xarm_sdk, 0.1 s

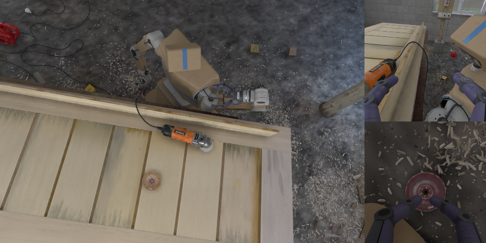R 168 -333 73, 9 -8 -99, -67 -75 0, 11, tips 0 -13 146, 0 15 146. L 131 317 999, 69 -66 -30, -66 -74 11, 92, tips 0 55 146, 0 -54 147. Camera 747 646 2216, -30 -24 -93, -79 60 10
right.set_servo_cartesian([168.0, -333.4, 73.1, -179.8, -6.9, -41.8])
right.set_gripper_position(77)
right.move_thumb(0.0, -13.2, 146.1)
right.move_index(0.0, 14.8, 146.4)
left.set_servo_cartesian([131.3, 316.6, 998.8, 160.2, -71.2, -23.1])
left.set_gripper_position(618)
left.move_thumb(0.0, 54.7, 146.2)
left.move_index(0.0, -53.6, 146.8)

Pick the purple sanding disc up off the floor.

right.set_servo_cartesian([168.1, -333.6, 72.8, -179.8, -6.9, -41.8])
right.set_gripper_position(49)
right.move_thumb(0.0, -8.2, 146.1)
right.move_index(0.0, 15.0, 146.4)
left.move_thumb(0.0, 55.0, 146.3)
left.move_index(0.0, -53.9, 146.7)
